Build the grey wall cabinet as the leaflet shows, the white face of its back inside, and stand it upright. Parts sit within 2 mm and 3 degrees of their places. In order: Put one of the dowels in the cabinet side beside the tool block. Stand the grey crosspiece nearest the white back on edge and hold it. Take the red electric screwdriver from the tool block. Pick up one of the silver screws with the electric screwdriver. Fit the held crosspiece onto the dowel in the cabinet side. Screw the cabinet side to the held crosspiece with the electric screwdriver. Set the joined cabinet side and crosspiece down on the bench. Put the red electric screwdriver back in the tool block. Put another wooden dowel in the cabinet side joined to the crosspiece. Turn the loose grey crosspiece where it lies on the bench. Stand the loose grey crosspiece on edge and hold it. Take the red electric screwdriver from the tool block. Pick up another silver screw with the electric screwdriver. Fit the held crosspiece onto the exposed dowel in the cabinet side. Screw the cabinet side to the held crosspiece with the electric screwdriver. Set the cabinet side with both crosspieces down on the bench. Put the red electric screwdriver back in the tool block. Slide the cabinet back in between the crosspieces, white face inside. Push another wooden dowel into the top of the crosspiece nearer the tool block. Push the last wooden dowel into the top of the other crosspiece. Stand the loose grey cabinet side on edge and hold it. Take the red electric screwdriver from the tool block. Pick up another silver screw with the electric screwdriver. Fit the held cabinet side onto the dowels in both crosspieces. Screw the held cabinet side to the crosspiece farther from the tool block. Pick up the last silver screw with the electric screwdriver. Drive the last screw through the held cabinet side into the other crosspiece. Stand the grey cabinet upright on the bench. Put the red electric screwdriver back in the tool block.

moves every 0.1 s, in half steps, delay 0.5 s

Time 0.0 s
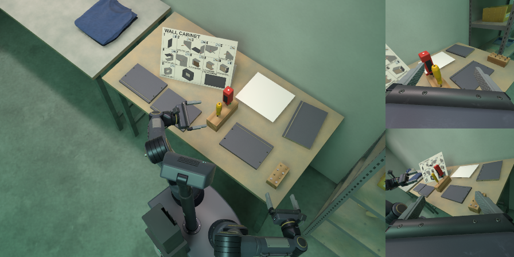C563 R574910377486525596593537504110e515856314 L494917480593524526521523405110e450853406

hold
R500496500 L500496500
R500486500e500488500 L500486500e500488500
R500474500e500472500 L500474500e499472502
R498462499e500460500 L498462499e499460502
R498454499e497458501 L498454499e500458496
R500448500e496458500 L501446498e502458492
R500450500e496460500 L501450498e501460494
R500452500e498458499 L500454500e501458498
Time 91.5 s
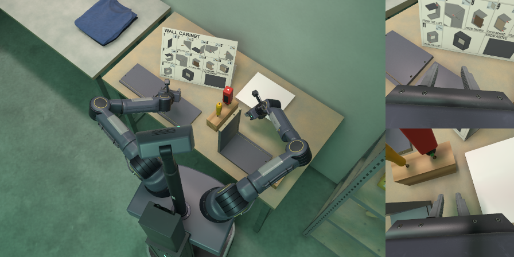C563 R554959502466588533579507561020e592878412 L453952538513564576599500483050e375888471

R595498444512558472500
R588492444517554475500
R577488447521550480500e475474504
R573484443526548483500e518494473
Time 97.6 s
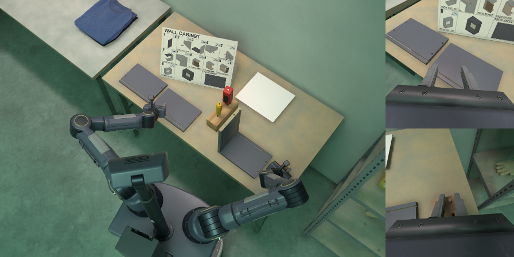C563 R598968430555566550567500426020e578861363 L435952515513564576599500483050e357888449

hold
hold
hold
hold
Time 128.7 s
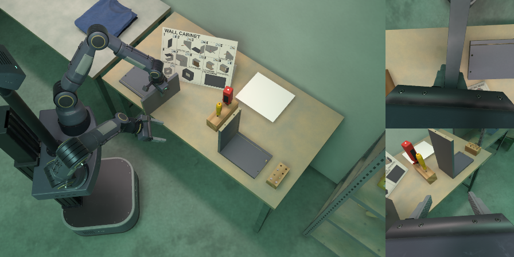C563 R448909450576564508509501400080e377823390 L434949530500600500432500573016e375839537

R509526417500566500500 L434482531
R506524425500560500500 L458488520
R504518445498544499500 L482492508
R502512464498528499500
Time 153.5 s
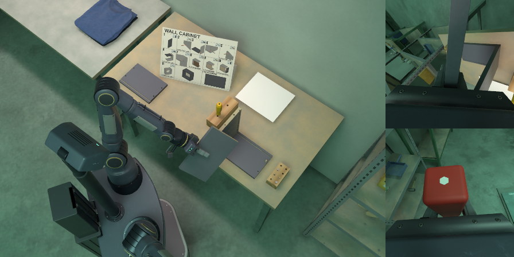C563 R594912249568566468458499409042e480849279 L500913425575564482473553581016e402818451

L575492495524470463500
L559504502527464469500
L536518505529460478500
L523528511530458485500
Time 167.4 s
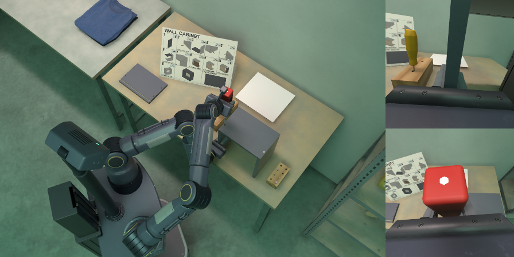C563 R521867469541566563584499446042e486841356 L524951471563499577577500437016e474878447

R498518496501498498500
R498518496
R498518496
R498512499
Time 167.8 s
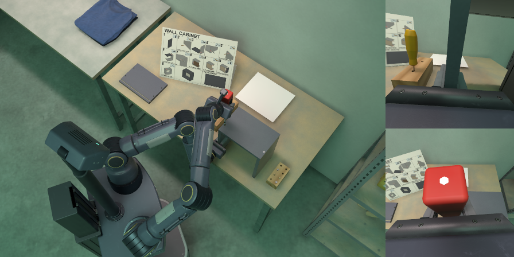C563 R522872469541566563584499446042e487842355 L524951471563499577577500437016e474878447

R498508499
hold
hold
hold
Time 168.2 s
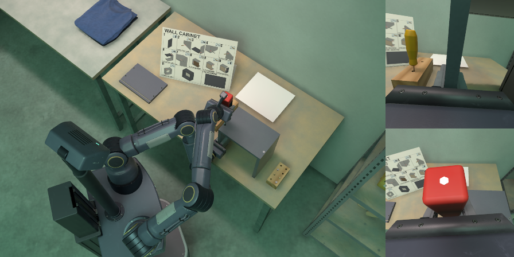C563 R522877469541566563584499446042e488843354 L524951471563499577577500436016e474878447

R499510497
R499514497
R499516497499502502500
R501518498
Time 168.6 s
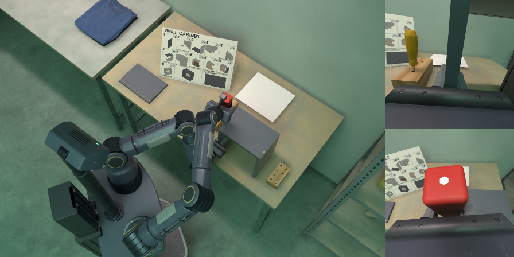C563 R522878469541565564585499447042e489843354 L524951471563498577577500437016e474878447

R501520498
hold
R501520498
R501520498
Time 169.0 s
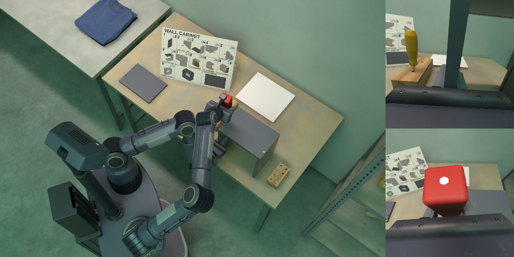C563 R521878469541565564585499447042e489843353 L524951471564498577577500436016e474878447

R501522498
hold
hold
R503522499
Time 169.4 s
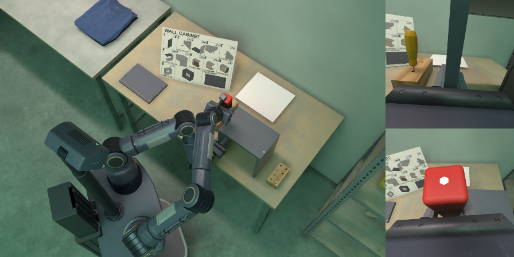C563 R521878469541565565585500447042e489843353 L524951471564498577577500436016e474878447

hold
R501520498
R501520498
R501520498
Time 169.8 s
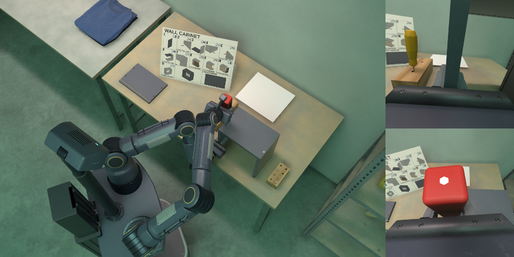C563 R521879469540565565585500447042e489843353 L524951471564498577577500436016e474878447

R503520499
R503520499
R501520498
R501520498
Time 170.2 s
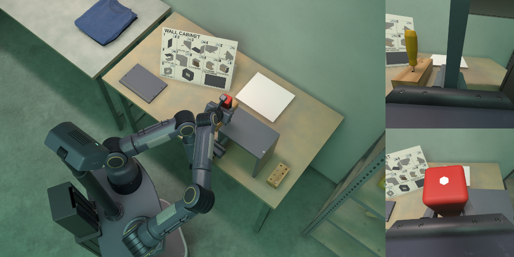C563 R521880469540565565585500447042e489843353 L524951471564498577577500436016e474878447

R503520499
R503520499
hold
R501520498
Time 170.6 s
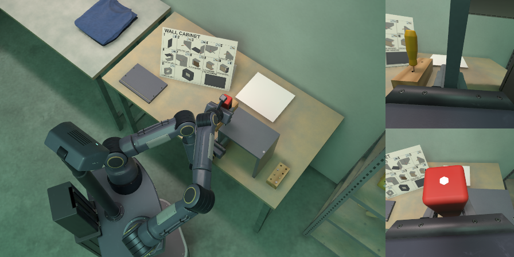C563 R521880469540565565585500448042e490844353 L524951471564498577577500436016e474878447

hold
R504520498
R504520498
R503520499
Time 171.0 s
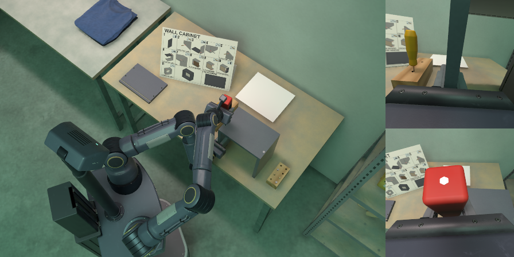C563 R521881469540565565585500448042e490844353 L524951471564498577577500436016e474878447

R503520499
R503520499
R504520498
R504520498
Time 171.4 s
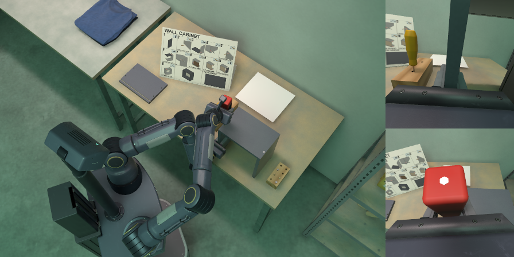C563 R521882469540565565586499448042e490844353 L524951471564498577577500436016e474878447

R504520498
R503520499
R503520499
R504520498
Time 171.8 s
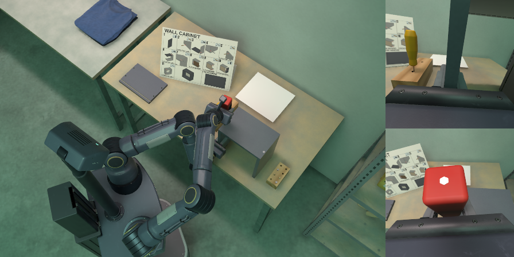C563 R521882469540565565586499448042e490844353 L524951471564498577577500436016e474878447

R504520498
R504520498
R501522498
hold
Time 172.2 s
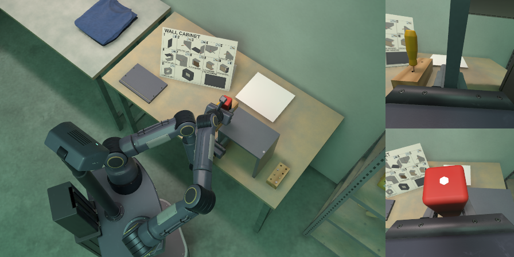C563 R521883469539565565586500449042e490844353 L524951471564498577577500436016e474878447

R504522498
hold
R504522498
hold
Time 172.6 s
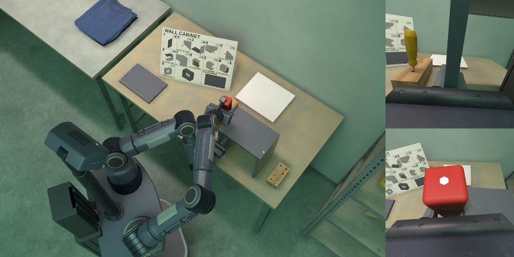C563 R521883469539565565586500449042e490844353 L524951471564498577577500436016e474878447

R503522499
R504522498
R504522498
R504522498
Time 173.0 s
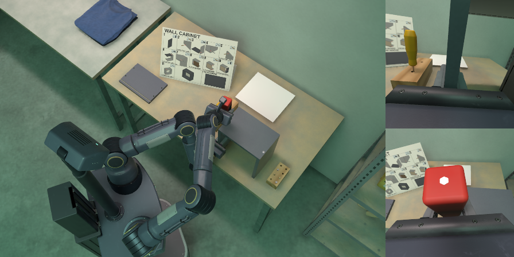C563 R521884469539565566586500449042e490844353 L524951471564498576576500436016e474878447

R504524498
hold
R504524498
hold
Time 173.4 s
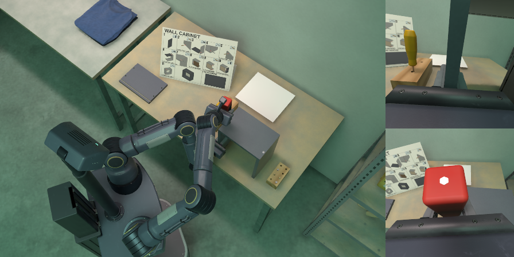C563 R521884469539565566586499449042e491844353 L524951471565498576576500435016e474878447

R504524498
R504524498
R504524498
hold
